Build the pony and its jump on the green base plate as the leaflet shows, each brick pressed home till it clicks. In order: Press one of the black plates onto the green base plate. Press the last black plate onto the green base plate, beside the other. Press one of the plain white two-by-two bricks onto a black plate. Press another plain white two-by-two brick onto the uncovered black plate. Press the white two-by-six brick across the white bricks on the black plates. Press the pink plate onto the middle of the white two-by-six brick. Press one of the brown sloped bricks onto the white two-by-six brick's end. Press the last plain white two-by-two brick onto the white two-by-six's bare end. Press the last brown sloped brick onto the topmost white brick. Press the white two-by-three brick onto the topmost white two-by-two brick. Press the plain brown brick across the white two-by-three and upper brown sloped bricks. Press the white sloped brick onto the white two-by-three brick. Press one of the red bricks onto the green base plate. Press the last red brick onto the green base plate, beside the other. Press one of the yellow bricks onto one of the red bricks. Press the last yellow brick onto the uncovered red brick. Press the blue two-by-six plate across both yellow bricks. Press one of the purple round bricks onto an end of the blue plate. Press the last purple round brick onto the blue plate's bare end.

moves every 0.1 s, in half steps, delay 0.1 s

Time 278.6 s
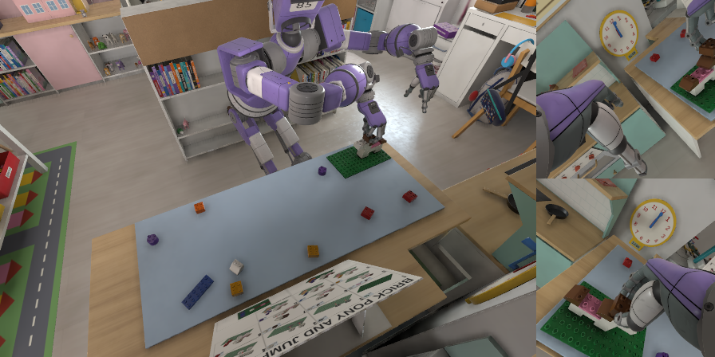C550 R586658430500600501547501412026t515525624i523566625m505565626r490543556e521600399 L637648467500600500472500596071t515512623i515396624m506456574r490459566e614628557

R498506502
R500506500
R498504500500500502500
R496502499
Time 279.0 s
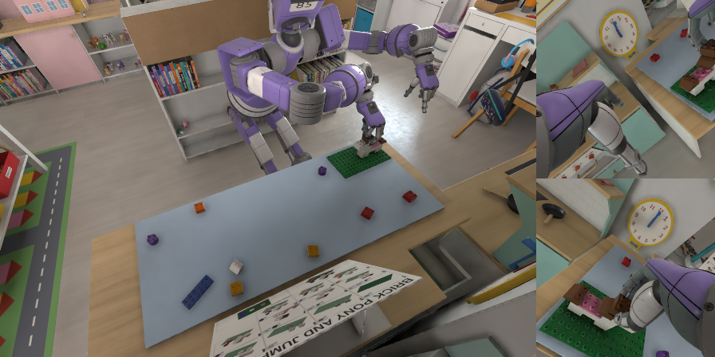C550 R586659430500600499546499411026t514525624i523565625m505565626r490543556e522600399 L637648467500600500472500596071t515512623i515396624m506456574r490459566e614628557

R498502502
R499502504
R504502503
R506502501
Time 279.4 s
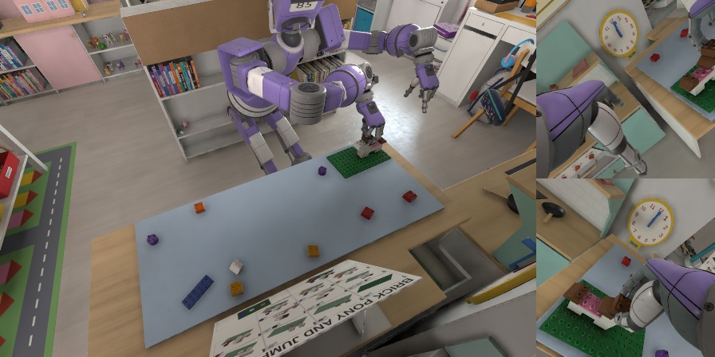C550 R586659430500600499546499411026t515525624i523566625m505565626r490543556e522600400 L637648467500600500472500596071t515512623i515396624m506456574r490459566e614628557

R505502497
R501502494
R498502498
R496504499
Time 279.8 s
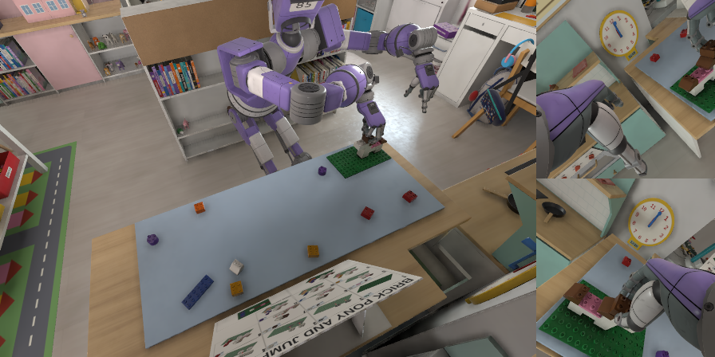C550 R586659430499600499546500411026t515525624i523565625m505565625r490543556e522600399 L637648467500600500472500596071t515512623i515396624m506456574r490459566e614628557

R498512500e500500500
R500520500
R500522500
R500520500
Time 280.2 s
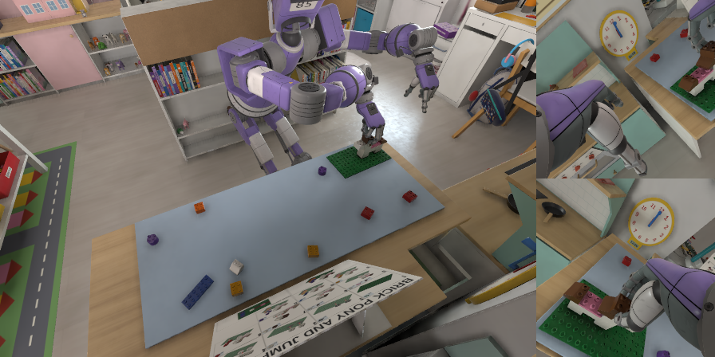C550 R586660430500600499546499411025t514525624i523565625m505565625r490543556e522600400 L637648467500600500472500596071t515512623i515396624m506456574r490459566e614628557

hold
R498520500
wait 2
R500512500t502516496i499493498m500492497
R500504500t500499500i500499500m500499500
R500502500i500501500m500501500
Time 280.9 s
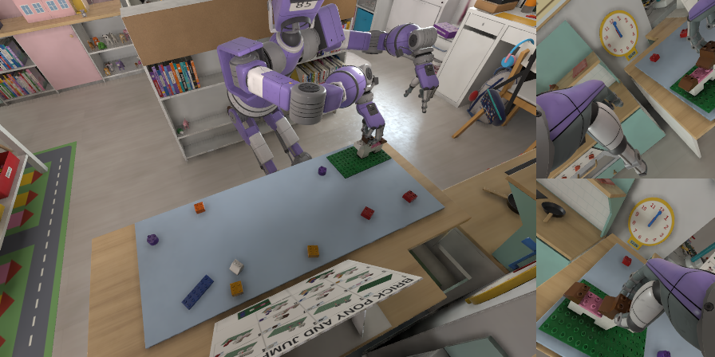C550 R586660430500600499546499411027t514523624i523566625m506565625r490543556e522600400 L637648467500600500472500596071t515512623i515396624m506456574r490459566e614628557

R500496500t500499500i500502500m500501500
R498482500t500499500i500502500m500502500
R495470495t500498500i500502500m500502500
R477470478500498500500t500493500i500508500m500510500r500498504
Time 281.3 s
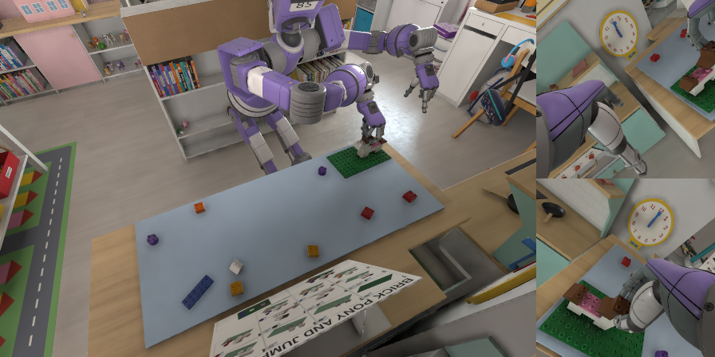C550 R585657430499600499546500411032t514521624i523568625m506568625r490543556e521599399 L637648467500600500472500596071t515512623i515396624m506456574r490459566e614628557

R458476459500496500500t501492500i500511500m500512500r500499505e445478465
R440490442500494500500r500499505e420484453
R430504432500492500500m501504500r500499505e401498448
R424512429502490500500r500499505e390510452
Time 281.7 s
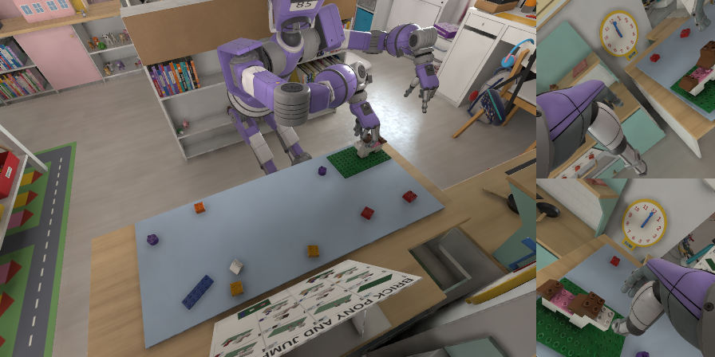C550 R574654418500600499550499413050t515514624i523579625m506579625r490541562e505596390 L637649467500600500472500596071t515512623i515396624m506456574r490459566e614628557

R423512427500492500500i501501500r500499504e385506461
R424512427500492500500
R424512427500490500500t500501501
R424514427500490502500
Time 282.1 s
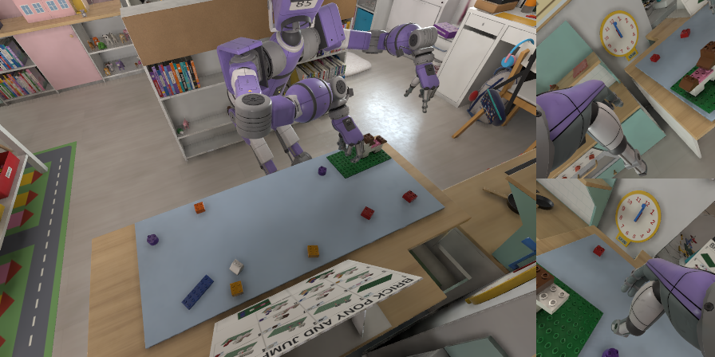C550 R557657402500600499556499417051t515513624i524579625m507579625r490540566e479599383 L637649467500600500472500596071t515512623i515396624m506456574r490459566e614627557

R426512430500490502500e380512503
R424512429500490500500e378510513
R424512429500490500500e381512524 Le503504496
R424512427502490500500e392514531
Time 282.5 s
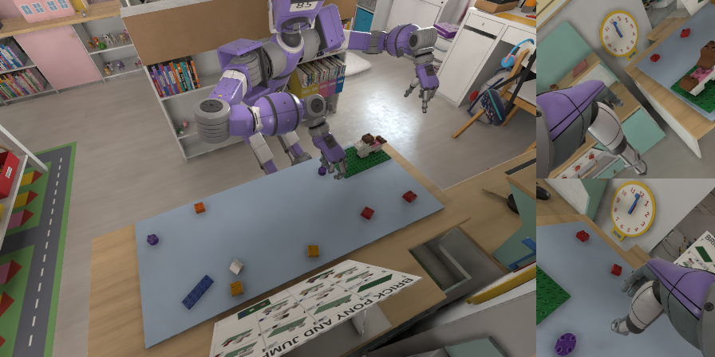C550 R541660387500600499563500422050t515514625i524580625m507579625r490540566e452602386 L637649467500600500473500596071t515512623i515396624m506456574r490459566e614628557

R425510425500492500500
R424514427500492500500
R424512427500490500500
R423512427500488500500
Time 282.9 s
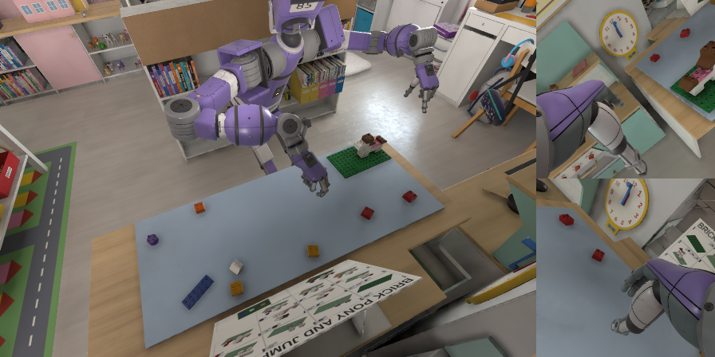C550 R524662371500600500568500427050t515514625i524580625m507579625r490540566e432605395 L637648467500600500472500596071t515512623i515396624m506456574r490459566e614628557

R424512429500490500500
R424512427500490500500
R426512430500490502500
R424512427498490502500
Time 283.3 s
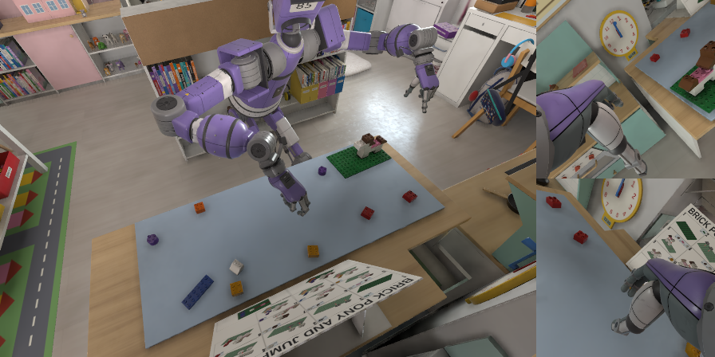C550 R508665355500600500573501432050t515514625i524580625m507579625r490540566e422608402 L637648467500600500472500596071t515512623i515396624m506456574r490459566e614628557

R424512427498490500500
R424512427500490500500
R424512427500490500500
R426512430500490500500
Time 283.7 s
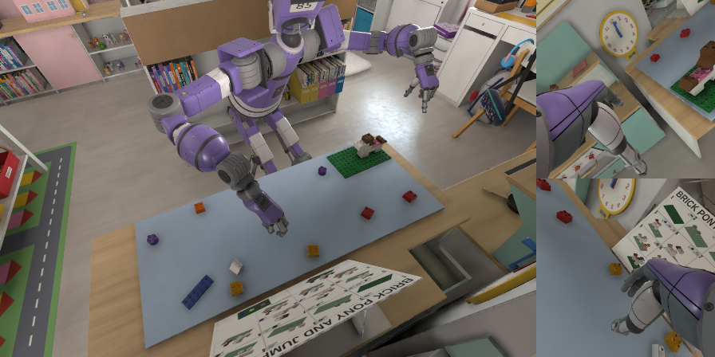C550 R491667340500600500578500438050t515514625i524580625m507579625r490540566e419608405 L637648467500600500472500596071t515512623i515396624m506456574r490459566e614628557

R424512429498492502500
R428512432498492502500
R431514434500492500500
R440516442500494500500e528496474
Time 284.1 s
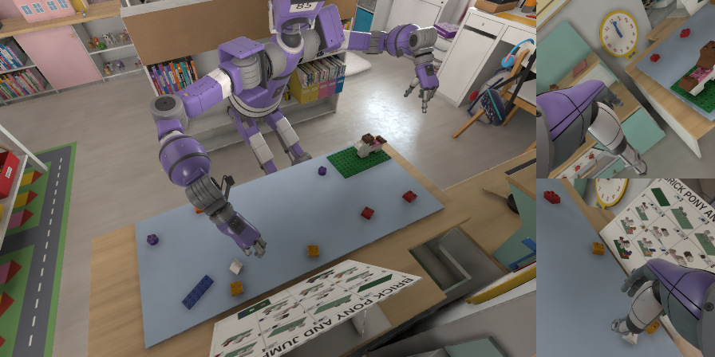C550 R475670325500600501582500443050t515514625i524580625m507579625r490540566e423608401 L637648467500600500472500596071t515512623i515396624m506456574r490459566e614628557

R456520457498496502500e528496476
R472524473498496502500e524502479
R486528488e516506486
R495518495
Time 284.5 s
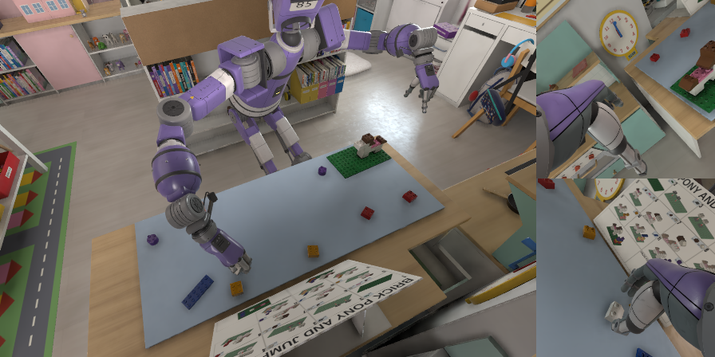C550 R468675318500600500584500445050t515514625i524580625m507579625r490540566e428608397 L637649467500600500472500596071t515512623i515396624m506456574r490459566e614628557

hold
hold
hold
R502518500500502500500t500505500i500495501m500495500
R502532498500504500500
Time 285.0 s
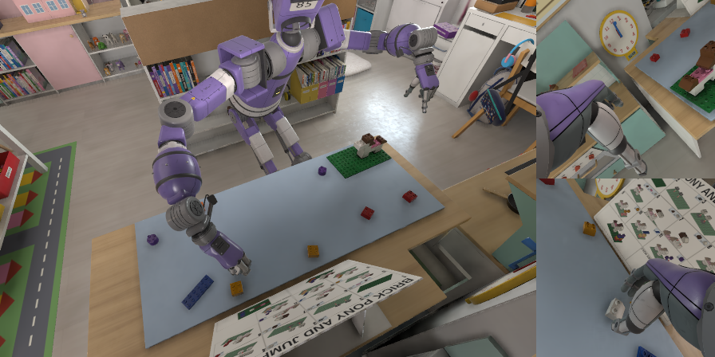C550 R468676318500600500583500445050t515514625i524579625m507579625r490540566e429609397 L637648467500600500472500596071t515512623i515396624m506456574r490459566e614628557

R502532500t500505500i500495500m500495500
R500522500t500505500i500493500m500495500
Rt500505500i500493500m500495500
Rt500505500i500494500m500495500
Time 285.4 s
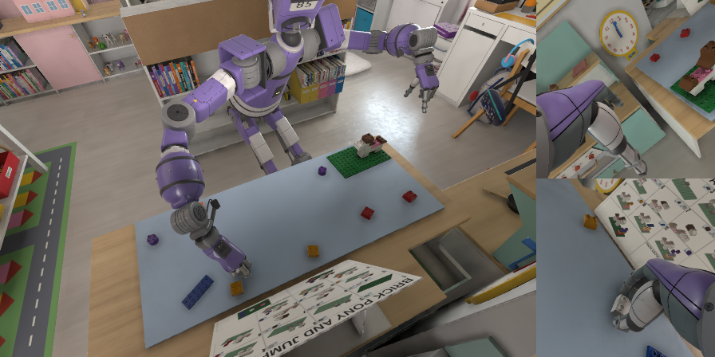C550 R469682318500600500583500444036t515521625i524571626m507572625r490540566e430610396 L637648467500600500472500596071t515512623i515396624m506456574r490459566e614628557

R502500500t500506500i500493500m500495500
Rt500506500i500493500m500495500
Rt500503499i499497499m500499499
Rt501514496i498493497m500495497r500500499
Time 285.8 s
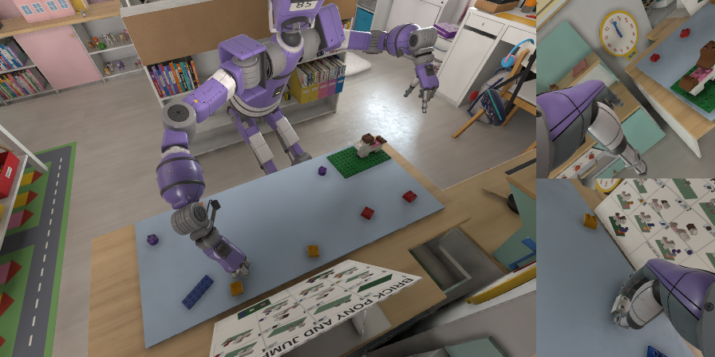C550 R469682318500600500583500444028t515523625i525566627m507567626r490540566e430610396 L637648467500600500472500596071t515512623i515396624m506456574r490459566e614628557

Rt502526492i498488496m499490496r500500497
Rt504534487i498483494m499486494
Rt504532488m499486495r500500497
Rr500500497
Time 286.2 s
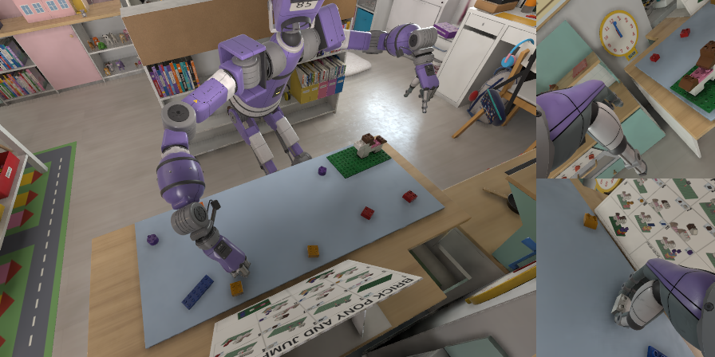C550 R469682318500600500583500444026t515526624i524566626m506567625r490540563e430610396 L637648467500600500472500596071t515512623i515396624m506456574r490459566e614628557

R500498500
R502480502m499485494r500500497
R507460507500502500500
R526454526500504500500r500501497
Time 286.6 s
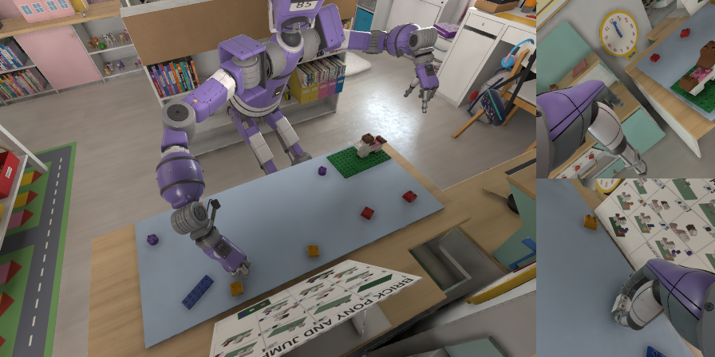C550 R469679318500600500582500443026t515526624i524566626m506567625r490540560e428609397 L637648467500600500472500596071t515512623i515396624m506456574r490459566e614628557

R547456548500506500500
R563468563500508500500
R572478570502510500500r500501498
R577482575502510498500
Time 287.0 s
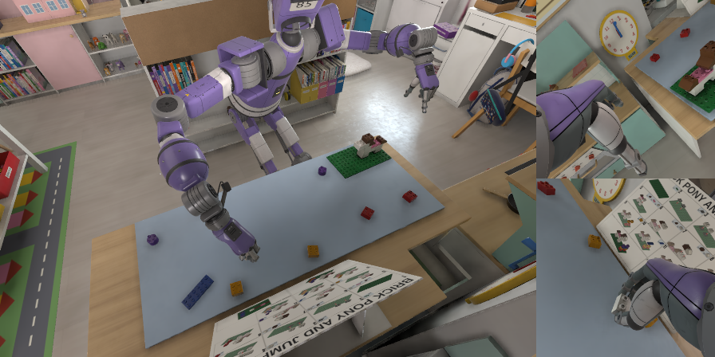C550 R480671329499600500579500439026t515526624i524566626m506567625r490541557e421608404 L637648467500600500472500596071t515512623i515396624m506456574r490459566e614628557

R575484575500510498500
R577486577500510500500
R575486575502512500500
R576484573502512498500
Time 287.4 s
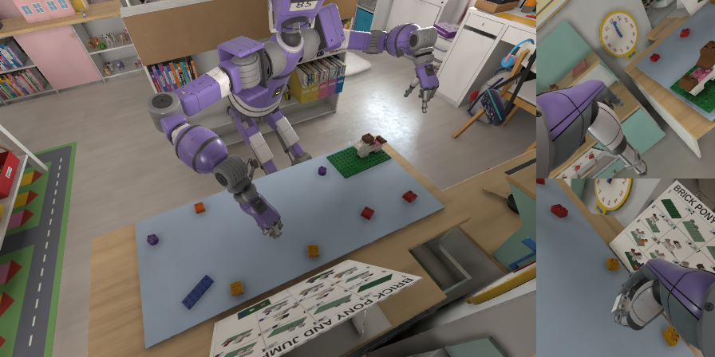C550 R497668346499600499575500433026t515526624i524566626m506567625r490542556e419607405 L637648467500600500472500596071t515512623i515396624m506456574r490459566e614628557

R577484575502512498500
R577484577502512500500
R577486577500512500500e542488466 Le500502500
R577484575500512500500
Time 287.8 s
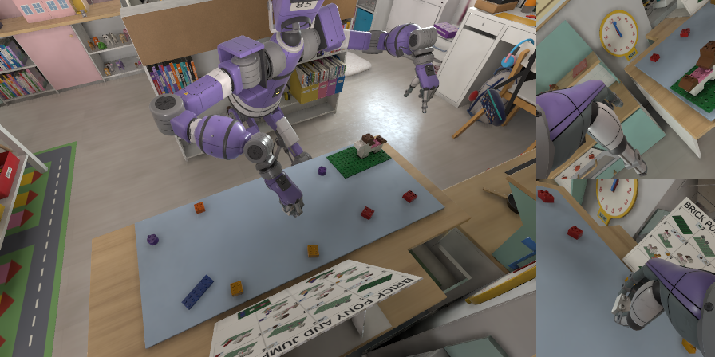C550 R513664362499600500568501427026t515526624i524566626m506567625r490542556e426606399 L637648467500600500472500596071t515512623i515396624m506456574r490459566e614628557

R576482573500512500500
R575488575502510500500
R576486573502510500500
R575484575502512500500e604476458
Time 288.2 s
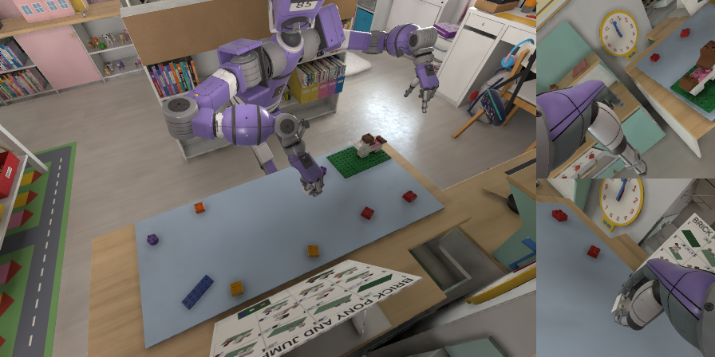C550 R530661378499600500562500421026t515526624i524566626m506567625r490542556e442603389 L637648467500600500472500596071t515512623i515396624m506456574r490459566e614628557

R575484575500512500500
R577484577500512500500
R575486575500512500500
R575484575500510500500e630480494
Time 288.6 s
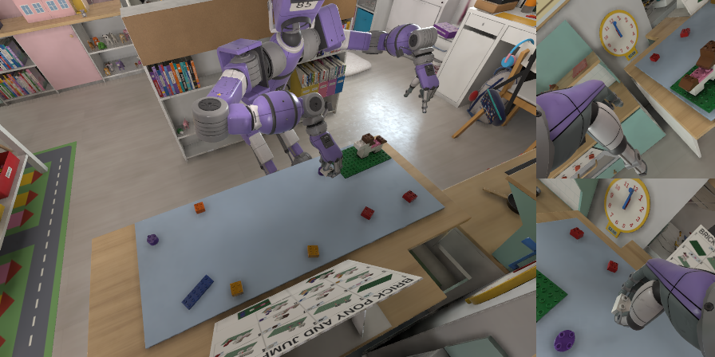C550 R546657395499600500554500416026t515526624i524566626m506567625r490542556e468599383 L637648467500600500472500596071t515512623i515396624m506456574r490459566e614628557

R575484575502510500500e631478507
R577484575500510500500e629482518
R575486575500510500500e623490528
R574486572500510500500e614492534
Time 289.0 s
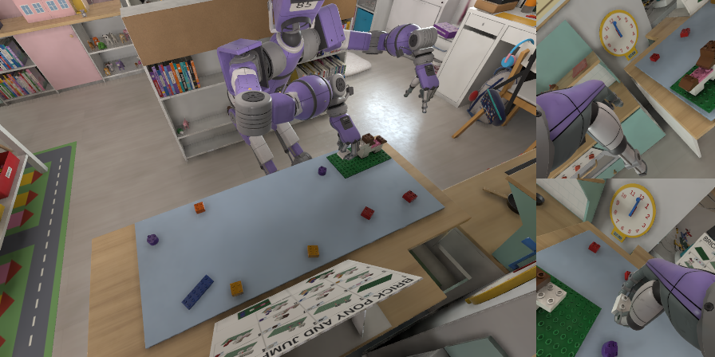C550 R563654411499600500547500412026t515526624i524566626m506567625r490542556e497595387 L637648467500600500472500596071t515512623i515396624m506456574r490459566e614628557

R568490568500508500500e599492542
R558504558500506498500e583500541
R542518543500504498500
R523526524500502500500
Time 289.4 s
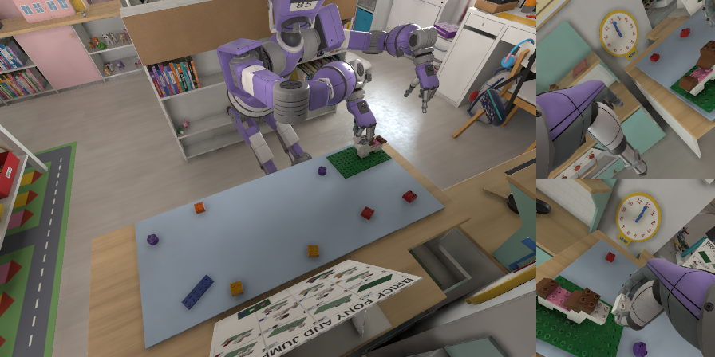C550 R577654425499600500542500409026t515526624i524566626m506567625r490542556e515595395 L637648467500600500472500596071t515512623i515396624m506456574r490459566e614628557

R507528507
R502520500i497482494r500501500
R500506500500500498500
hold
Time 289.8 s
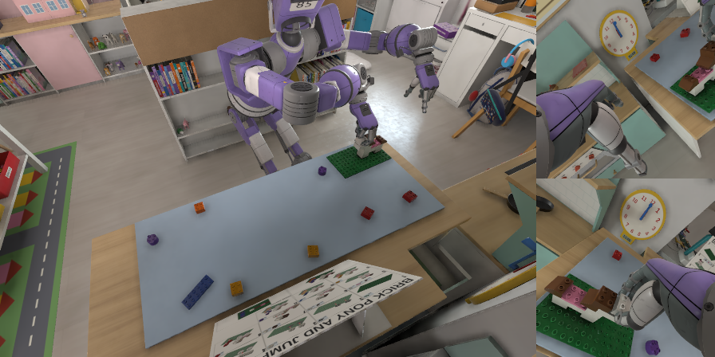C550 R579658427499600500541500409026t515526624i524566626m506567625r490543556e517598396 L637648467500600500472500596071t515512623i515396624m506456574r490459566e614628557

hold
R502502500500498500500
R504504501502496500500
R504506503
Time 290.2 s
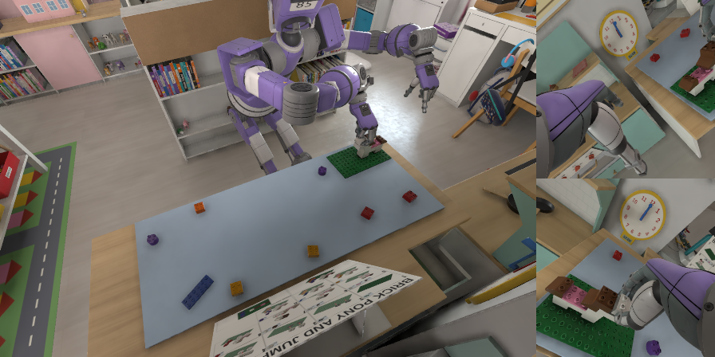C550 R579658427500600500542500409026t515526624i524566626m506567625r490543556e517598396 L637648467500600500472500596071t515512623i515396624m506456574r490459566e614628557

hold
R500504500
R502502498
hold
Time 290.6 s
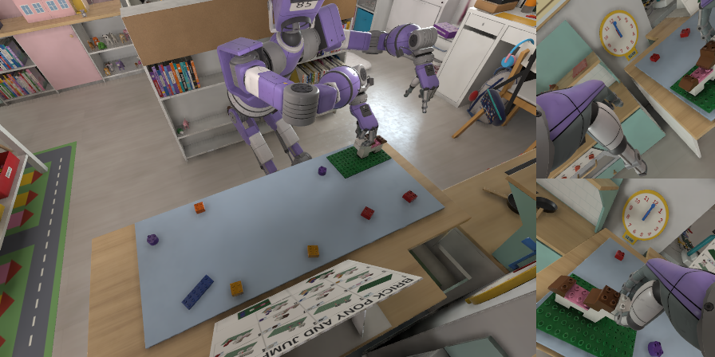C550 R579659427499600501543501410026t515526624i524566626m506567625r490543556e517599396 L637648467500600500472500596071t515512623i515396624m506456574r490459566e614628557

R501502496
R500502500
R497502504m500487495
R497502506
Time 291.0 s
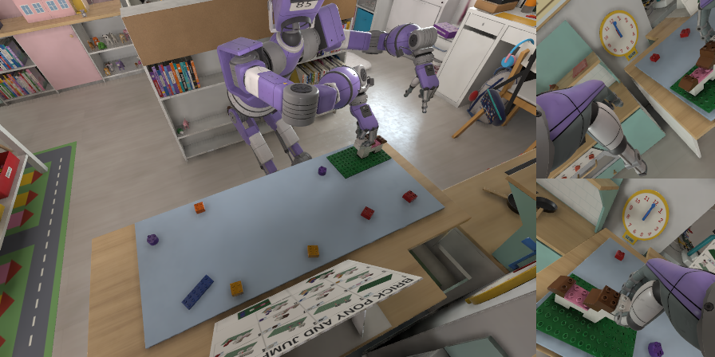C550 R579659427500600501543501410026t515526624i524566626m506567625r490543556e517599396 L637648467500600500472500596071t515512623i515396624m506456574r490459566e614628557

hold
R500502502
R502506498
R504516501
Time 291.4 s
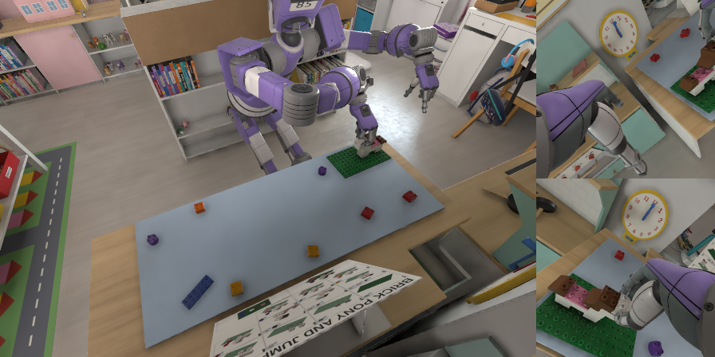C550 R579659427500600501543501410026t515526624i524566626m506567625r490543556e517599396 L637648467500600500472500596071t515512623i515396624m506456574r490459566e614628557

R506526503
R508528503
R508528503
hold
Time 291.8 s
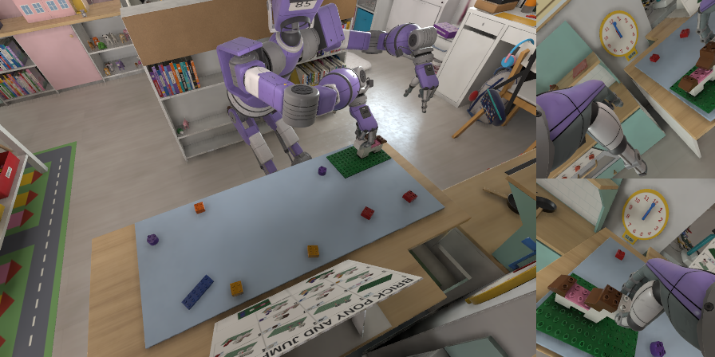C550 R580661427500600500542500409025t513525624i523565625m506566624r490543556e518600396 L637648467500600500472500596071t515512623i515396624m506456574r490459566e614628557

hold
R502516500t504525493i499488497m500490497
R500506498t501509498i500496499m500497499e498492500
R500502498t500499500i500501500m500501500e498492500
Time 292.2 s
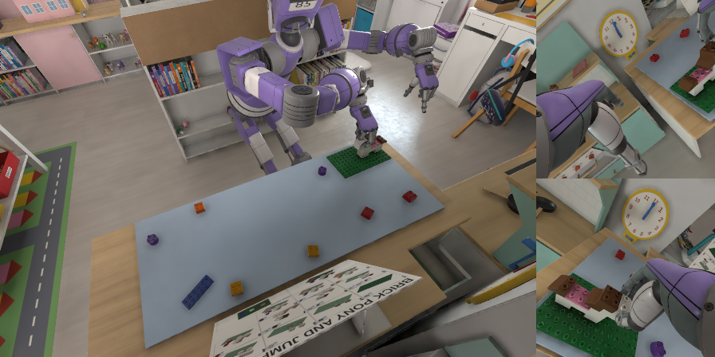C550 R580660427500600501542501409026t513524624i524565625m506566624r490543556e517599396 L637648467500600500472500596071t515512623i515396624m506456574r490459566e614628557

R502498500t500499500
R502484500t500499500i500502500m500502500
R502470498t500499500i500502500m500502500
R511456483t500496500i500506500m500506500r500499502
